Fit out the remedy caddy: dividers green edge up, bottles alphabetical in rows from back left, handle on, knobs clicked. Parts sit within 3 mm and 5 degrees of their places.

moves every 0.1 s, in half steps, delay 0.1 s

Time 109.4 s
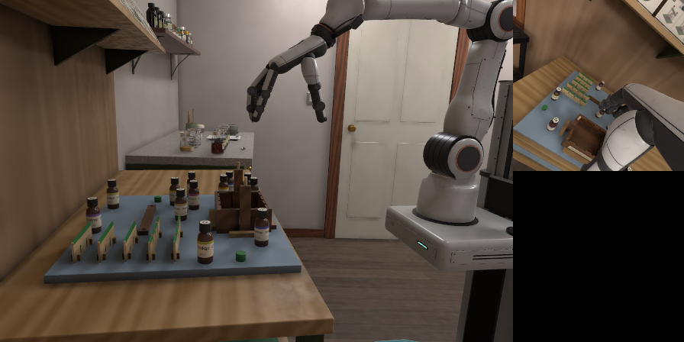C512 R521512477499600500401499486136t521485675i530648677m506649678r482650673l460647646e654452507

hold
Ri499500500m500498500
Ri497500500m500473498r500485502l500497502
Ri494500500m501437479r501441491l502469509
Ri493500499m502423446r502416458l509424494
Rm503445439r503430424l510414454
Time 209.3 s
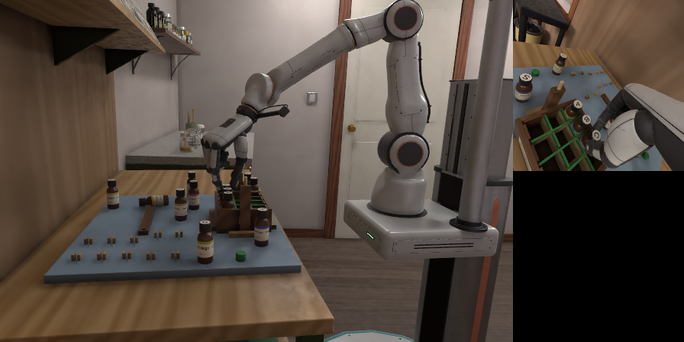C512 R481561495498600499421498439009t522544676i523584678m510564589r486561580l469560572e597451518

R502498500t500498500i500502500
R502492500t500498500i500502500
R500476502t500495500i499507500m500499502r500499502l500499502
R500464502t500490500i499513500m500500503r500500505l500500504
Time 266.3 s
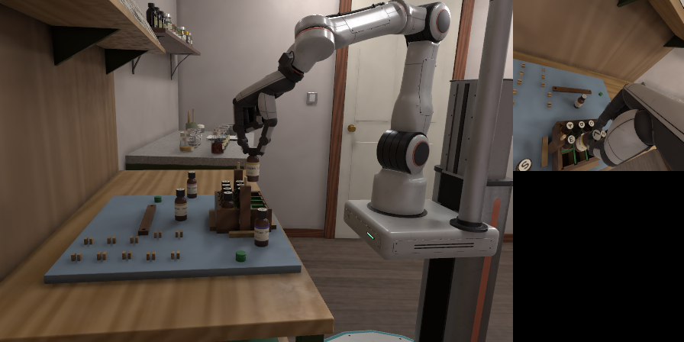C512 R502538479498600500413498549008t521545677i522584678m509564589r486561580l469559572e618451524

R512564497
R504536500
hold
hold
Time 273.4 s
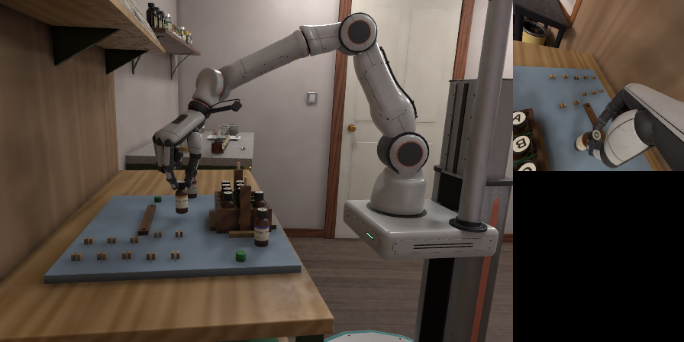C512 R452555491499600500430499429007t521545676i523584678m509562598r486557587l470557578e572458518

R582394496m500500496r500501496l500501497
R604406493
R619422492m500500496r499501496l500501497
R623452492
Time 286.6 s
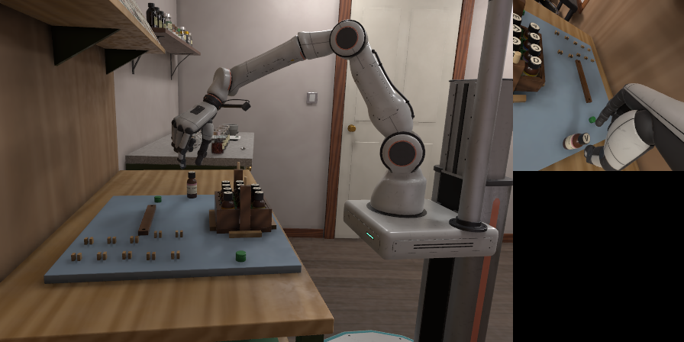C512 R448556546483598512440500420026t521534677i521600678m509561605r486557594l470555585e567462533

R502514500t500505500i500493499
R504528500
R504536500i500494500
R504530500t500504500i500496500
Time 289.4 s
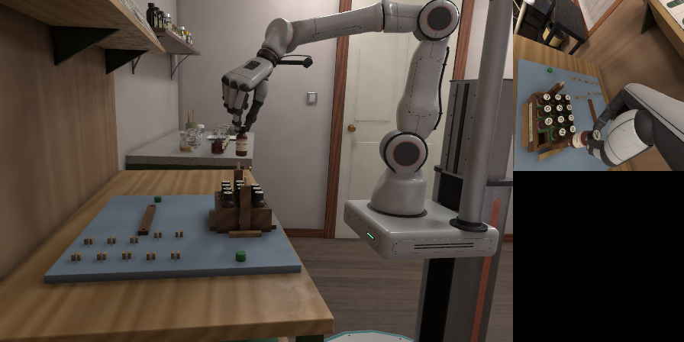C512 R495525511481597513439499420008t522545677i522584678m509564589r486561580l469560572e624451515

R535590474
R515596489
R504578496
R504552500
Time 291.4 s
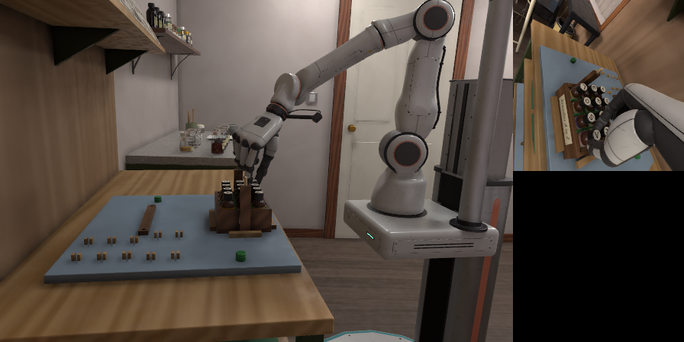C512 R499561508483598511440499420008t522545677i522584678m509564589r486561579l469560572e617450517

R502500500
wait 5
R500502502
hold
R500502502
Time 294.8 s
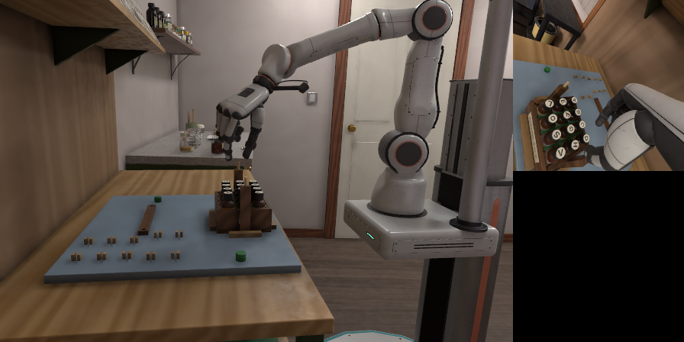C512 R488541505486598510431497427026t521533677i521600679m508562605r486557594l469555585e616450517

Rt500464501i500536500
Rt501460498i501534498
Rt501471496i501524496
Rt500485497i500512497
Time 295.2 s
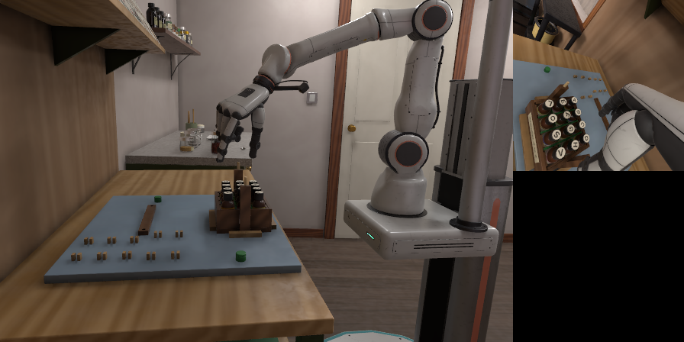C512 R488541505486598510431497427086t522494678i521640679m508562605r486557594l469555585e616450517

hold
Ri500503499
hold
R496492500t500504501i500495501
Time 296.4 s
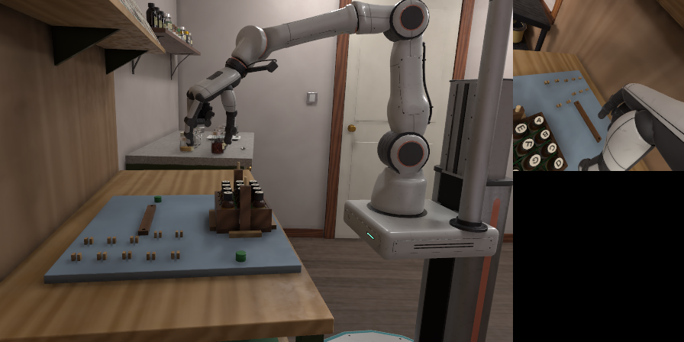C512 R464535498494600507415498447056t521513677i522619678m508562605r486557594l469555585e594451518

R403604475492530500500t500508497i500488488
R403610473492530500500t500510491i501488481
R405614475494528500500t500510485i502489484
R413612478494526502500t500507487i502491491
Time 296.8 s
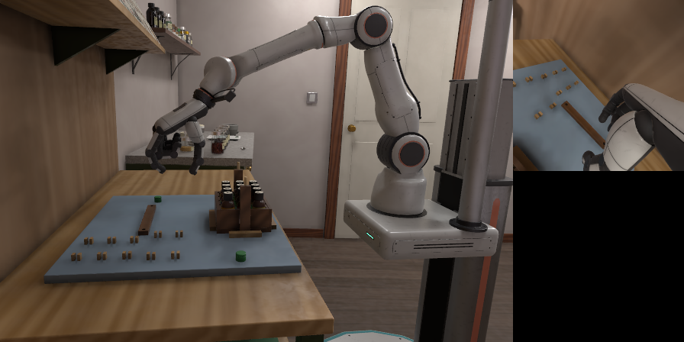C512 R443558492499600503406500467034t522526668i523601659m508562605r486557594l469555585e570459515

R423612480496524502500t501503491i501497497
R443596485496518504500t502506492i501497500
R462572490498512504500t501505494i500498500
R480542497500508504500
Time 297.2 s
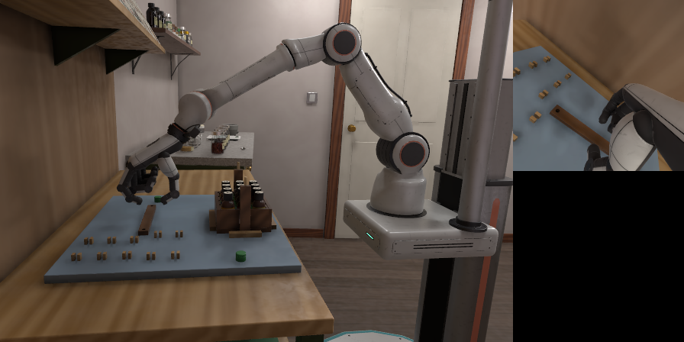C512 R429578488501600500402501481025t523533656i524596657m508562605r486557594l469555585e553469511

R494516500500504504500t501502499
Rt501502500
Rt501503500
Rt500503499i500498499
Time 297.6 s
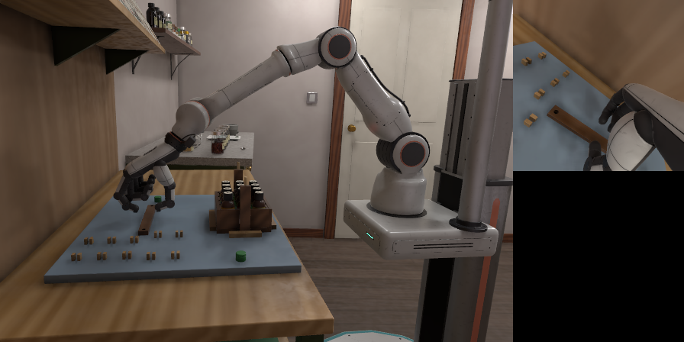C512 R428580488499600500402499482022t524536655i524596657m508562605r486557594l469555585e552470511

Rt500502500i500499500
Rt500502499i500498499
R502496502t500501500i500500501
Ri500501500
Ri500501500
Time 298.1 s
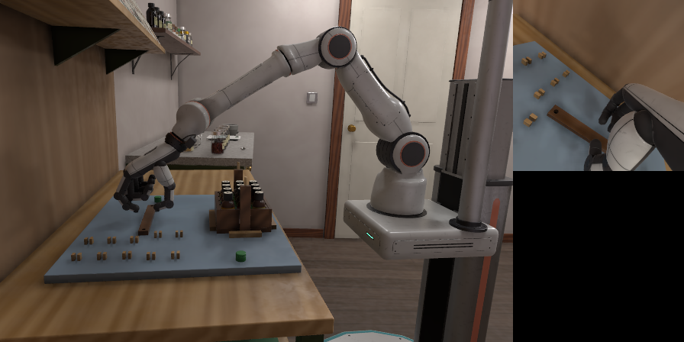C512 R428580488499600500402499482019t524538654i524596657m508562605r486557594l469555585e553470511

Ri500500499
Ri500499500
R502500500t500502500i500498500
R502512502t500504500i500495500
R502526502
R502530502t500503500i500495500
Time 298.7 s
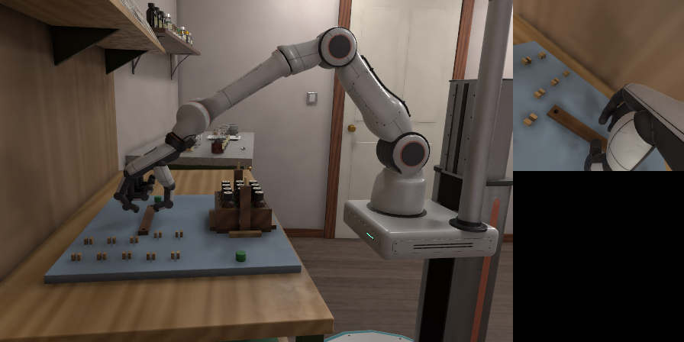C512 R428582488499600500402499482015t524541654i524593657m508562605r486557594l469555585e551471511

R502522500i501495500
R502510500t500502500i501495500
Rt500497500i501495500
Ri500495500
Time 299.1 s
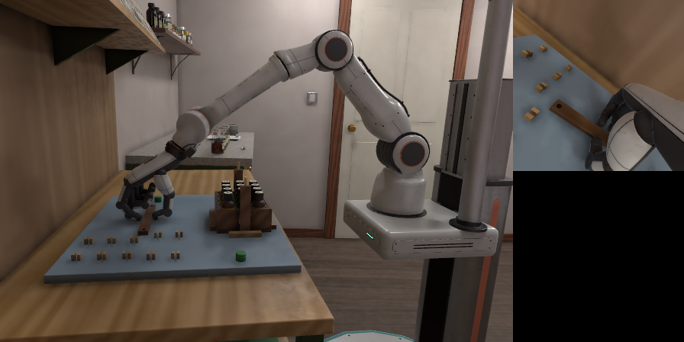C512 R428586488499600500402499482010t524543654i525588657m508562605r486557594l469555585e550472511

Ri500495500
Ri500494499
Ri501494499
Rt500503500i500499499
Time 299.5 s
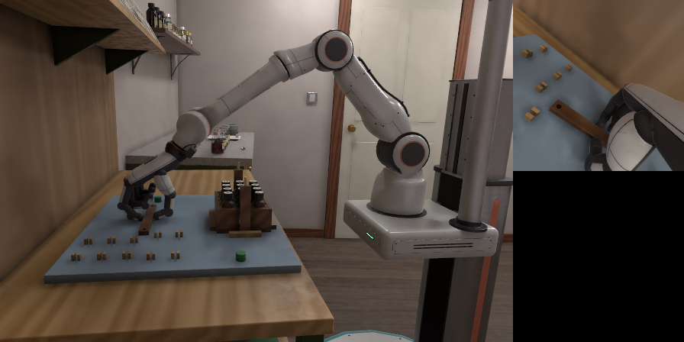C512 R428586488499600500402499482011t524540654i525583657m508562605r486557594l469555585e550472511

Rt500507499i500497498m500500499r500500499l501500499
Rt501510498i501495497m500500496r500500496l501501496
R502494502t501511497i501491496m500500495
R502480502m500500495r500500496l501501496
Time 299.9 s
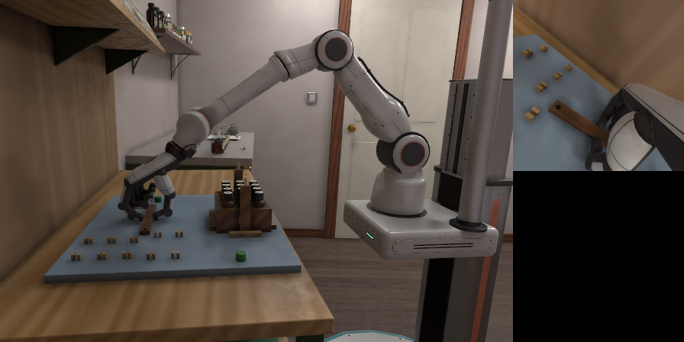C512 R428586488499600500402499482008t524543655i526583657m509562603r486557591l470556582e550472511

R504462502i502490496m500500495r500500496l501501496
R516430501t501510496m500500496r500500496
R534406502m500500496r500501496l500501497
R566390505500502500500m500500496r500501496l500501497
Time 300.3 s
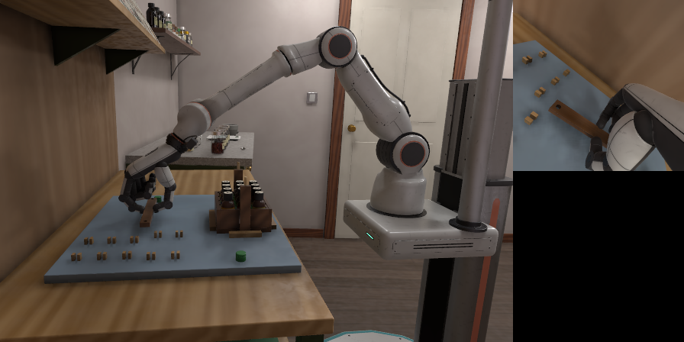C512 R430576488499600500402499482008t524543655i526583657m509562597r486557586l470557578e558466512

R594388509m500500496r499501496l500501497
R610390507i501491495m500500496r499501496l500501497
R618392508m500501497l500501497
R622400508500502496500m500501497r500502498
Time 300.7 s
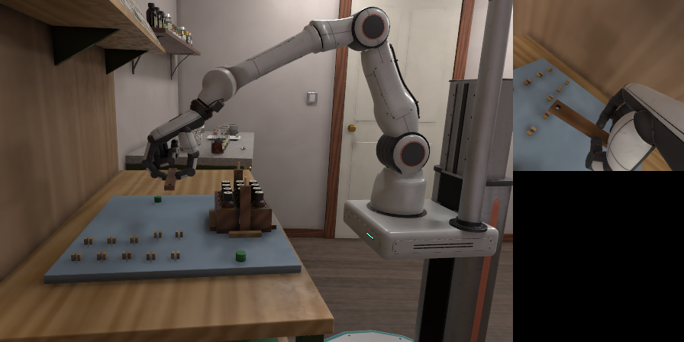C512 R450552490497600500401497483008t524543655i525583657m509562591r486558581l469559574e584453515

R626406508
R626434508
R622468510500502494500m500501499r499502499
R606512509
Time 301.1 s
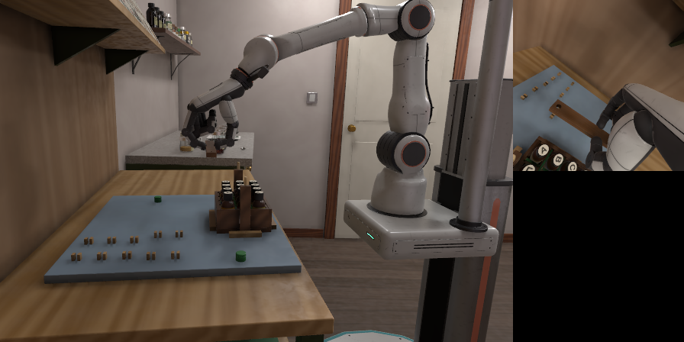C512 R477536492497600499401497485008t524543655i525583657m509563589r486559580l469559572e613450519

R584546506
R550560502
R524550501500500496500
R508530500
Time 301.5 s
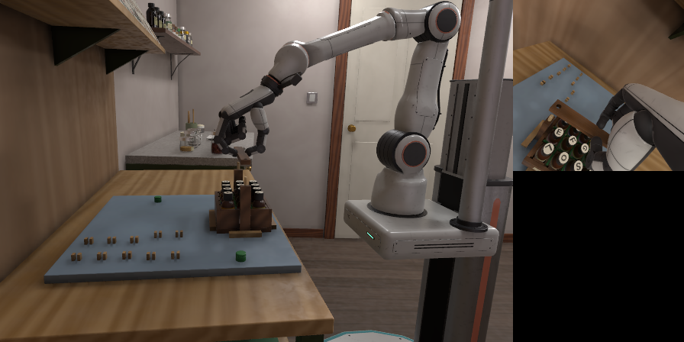C512 R492544493498600499401498486009t524543655i525583657m509564589r485561579l469559572e622451520

hold
hold
hold
R498506502
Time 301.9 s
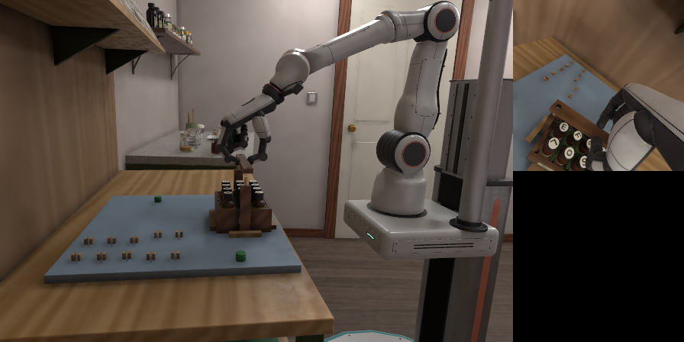C512 R492547492499600499401499486009t524543655i525583657m509564589r485561579l469559572e621451520

R494514502500500498500
R494512500
R496506500
R500504500
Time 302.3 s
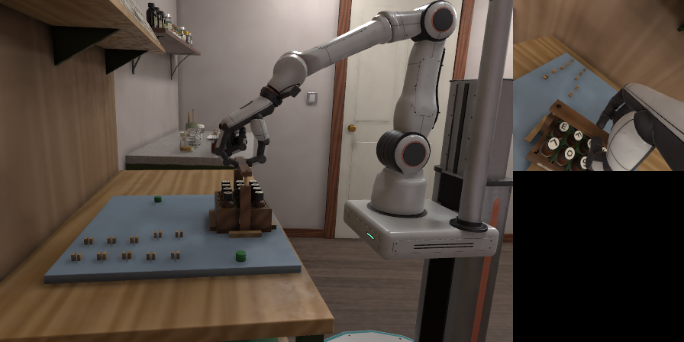C512 R491549492500600499401500486009t524543655i525583657m509564589r485561579l469559572e619451520

R500506502
R500508502
R502510502
hold
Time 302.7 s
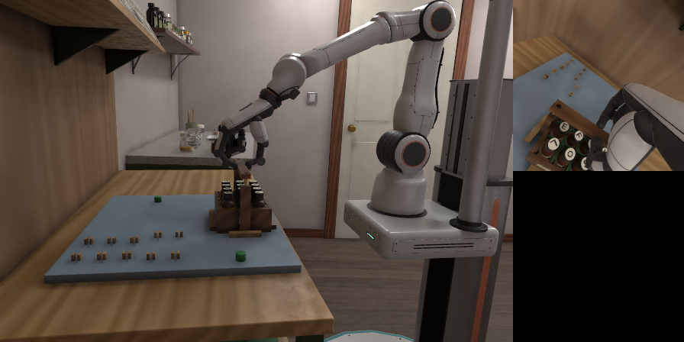C512 R491551492500600500401500486009t524543655i525583657m509564589r485561579l469559572e618451520

hold
hold
R500508500
R500516500
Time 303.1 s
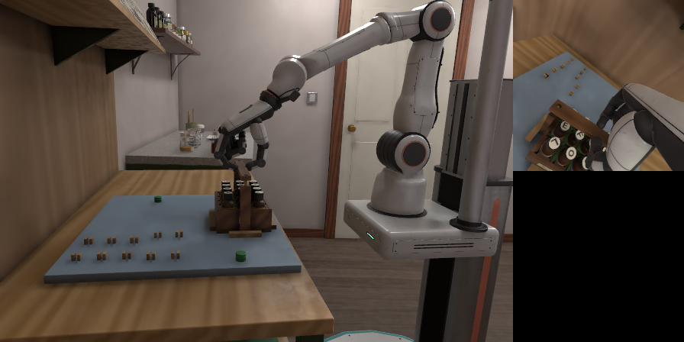C512 R491552492500600500401500486009t524543655i525583657m509564589r485561579l469559572e618451519

R500518502
R502512502
R502506502
hold
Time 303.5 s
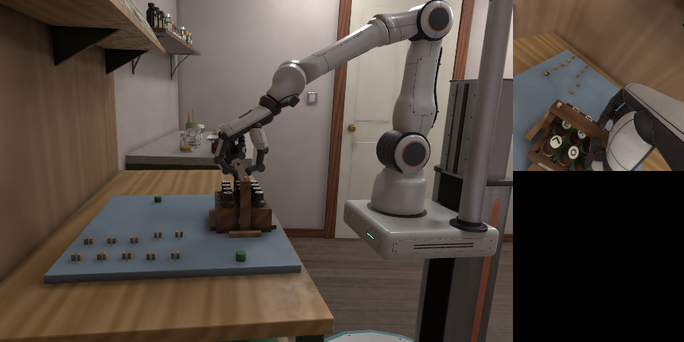C512 R491555492500600500401500486009t524543655i525583657m509564589r485561579l469559572e616450519

hold
R500500500t500505498i501495498
R500502500t500499500i500499500
Ri500501500
Rt500499500i500502500
R502498502t500499500i500503500
R502492502t500497500
R500478502t499492500i498512499m500499506r500500504l500498504
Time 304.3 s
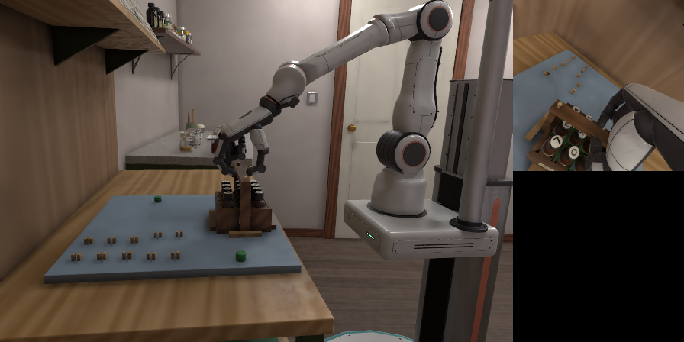C512 R491555492500600500401500486013t524541655i525586657m509564589r485561579l469559572e617451519

R500462500t500494500i499510499m500499508r500498505
R500440498t500499500m500501510r500497510l501498508
R502424492500498500500i500501500m500500509l501498506
R503436472t500503500m500499507r500500505l501500504
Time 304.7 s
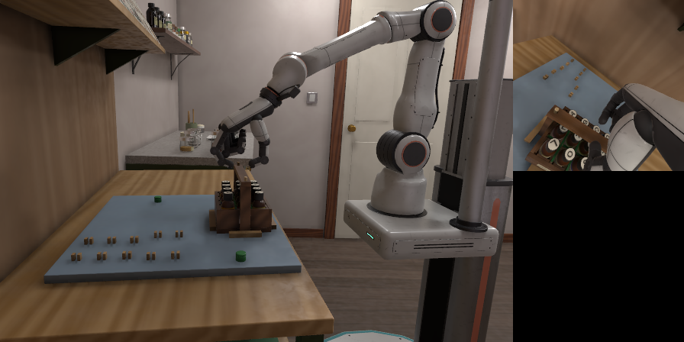C512 R491545492500600499401500486023t524536655i524596656m509563598r486558588l469557579e621451520

R503464448500496500500m500498505r500500503l501500502
R504500416500494500500m500499503r500500503l501500502
R505532394500494500500l500500502
R506566380498492500500r500499502l500500502
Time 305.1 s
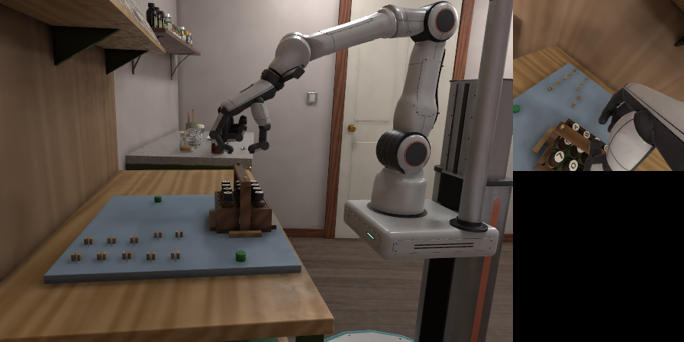C512 R492540478500600500402500483020t524538655i524596656m509561605r486558592l470556583e617451521

R508590376498492500500
R508602378498492500500l501499501
R508604380496492502500
R507604388496492502500
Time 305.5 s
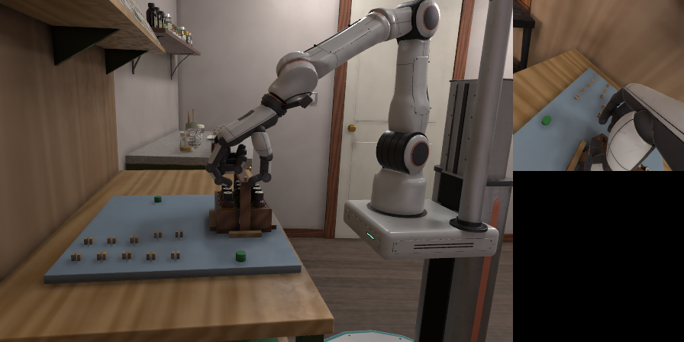C512 R493559452500600501403501477019t524538655i524596656m509562605r486557594l470556584e600451513

R509598398496494502500
R508574428496496502500
R506548456496496502500
R503520482
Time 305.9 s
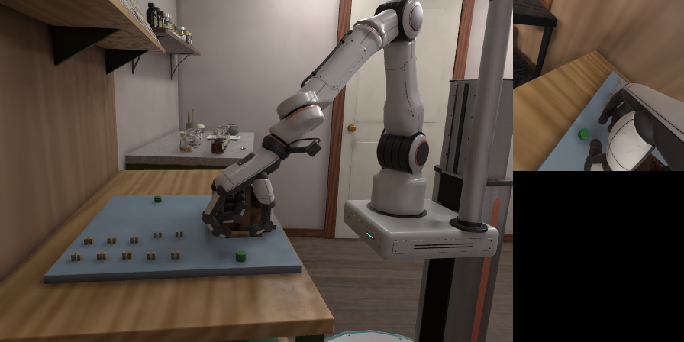C512 R494578432500600500404500473019t524538655i524596656m509562605r486557594l470555584e588454501

hold
hold
hold
hold
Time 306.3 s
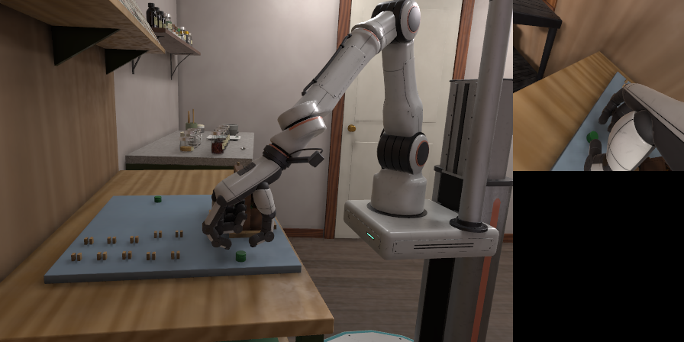C512 R494579431500600499404499473019t524538655i524596656m509562605r486557594l470555584e588454500

hold
R500498504
hold
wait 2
R502514502t500505500i500495500
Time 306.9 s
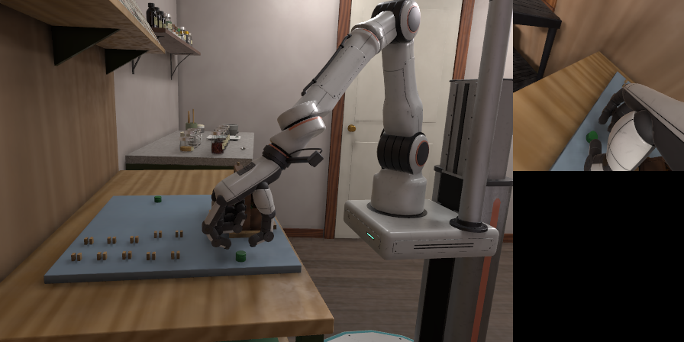C512 R494579431500600499404499473019t524538655i524596656m509562605r486557594l470555584e588454500

R502530502
R502532502i500495500
R500522502500502500500i501495500
R500510502i501495500
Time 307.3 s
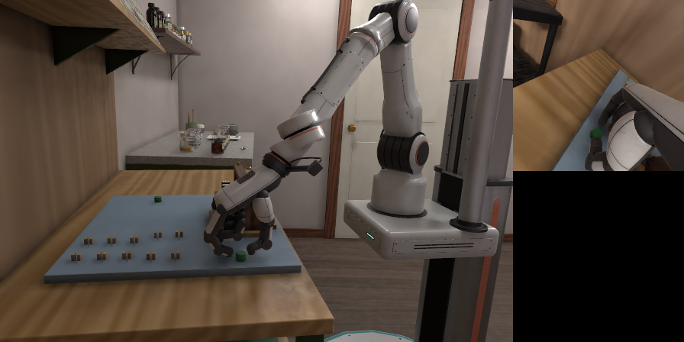C512 R494585431500600499404499473012t524543655i524591657m509561605r486557594l470555584e585455498

R502502502500500500500t500502500i500495500
Rt500503500i500495500
Rt500504500i500495500
R500498502t501500500i500498500
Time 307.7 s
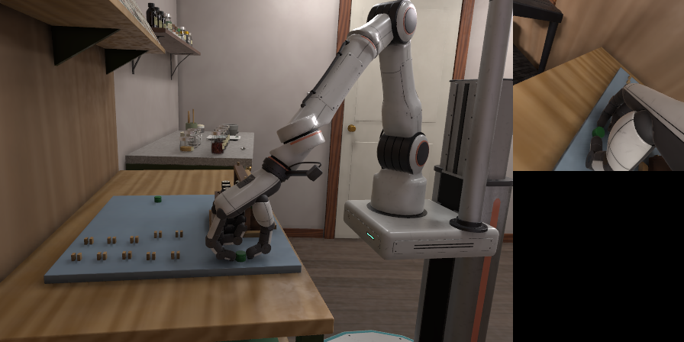C512 R494586431500600499404500473007t524545655i525586657m509561605r486557594l470555584e585456498

Rt501502498i501497498m500500499r500500499
Rt501505497i501494496m500500496r500500496l501501497
Rt501509496i502492495m500500495l501501496
R500496502m500500495r500500496
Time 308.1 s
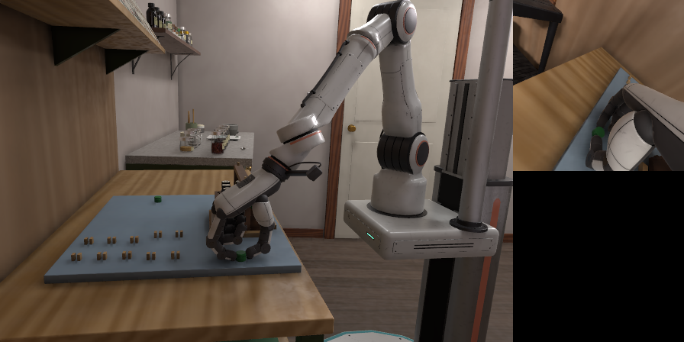C512 R494586431500600499404500473006t525545654i526584656m509562602r486557592l470556582e585456498

R500492504i501492497m500500495r500500496l501501496
R502478504m500500496r500500496
R502460506m500500496r500501496l501501497
R501430516m500500496r500501496l500501497
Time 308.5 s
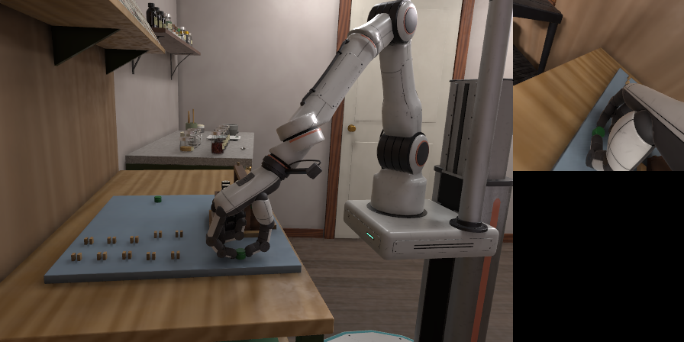C512 R494583431500600499404500473005t525546654i525584656m509562596r486557587l470557578e587455500

R501406530
R502390544500498500500t500508497m500501496r500501496l500501497
R503390554
R503390568500498498500m500501497r500501497l500501497
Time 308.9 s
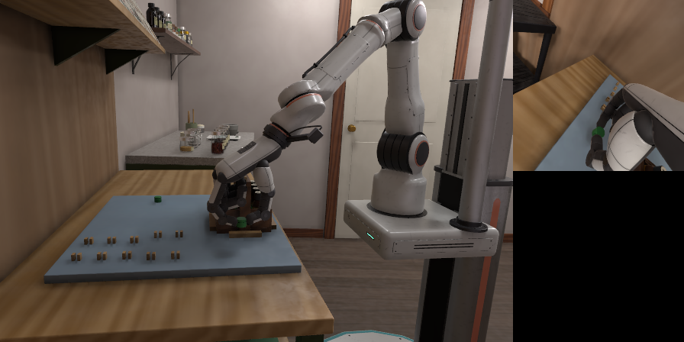C512 R494563438499600499404498473006t524546654i525584656m509562591r486558582l470558574e599451511

R504390580500496498500m500502498r499502498
R504398584
R502412580502498498500
R500442572502498498500r500502499
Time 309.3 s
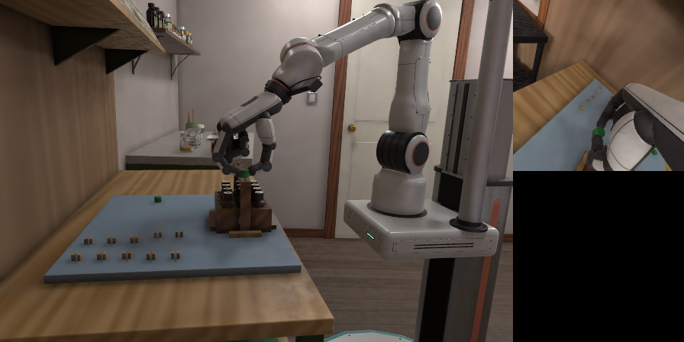C512 R495541455499600498404498471006t524546654i525584656m509564589r486560580l469559572e614450521

R501478562502498498500
R502520550
R500550534
R501556520
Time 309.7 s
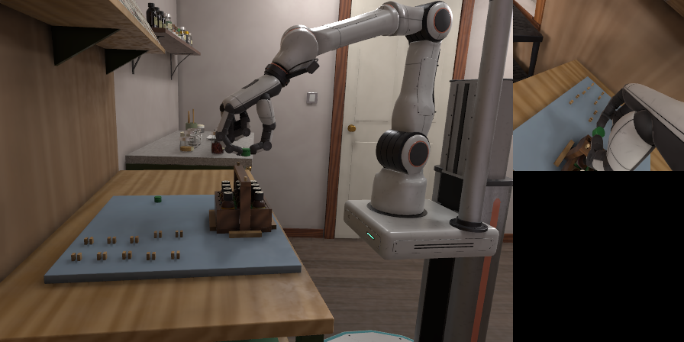C512 R495539467499600499405499469007t524546654i525584656m509564589r486561579l469559572e617451522

R502544510
R502524504
hold
R500498502500498500500
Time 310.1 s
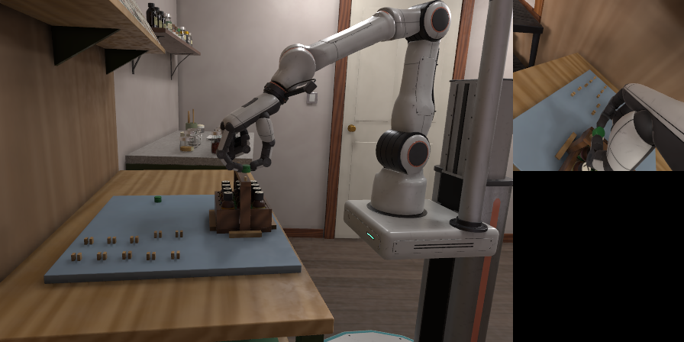C512 R495547468500600499405499470007t524546654i525584656m509564589r486561579l469559572e616450521

hold
R500498502500500500500
hold
hold
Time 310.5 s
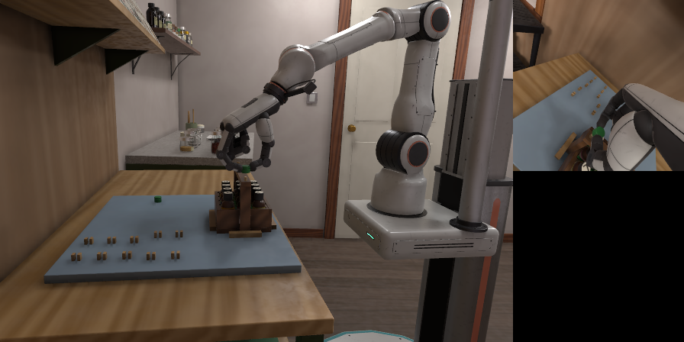C512 R495547468500600499405499469007t524546654i525584656m509564589r486561579l469559572e616450521

hold
hold
R502500500
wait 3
R500502500
R500506500
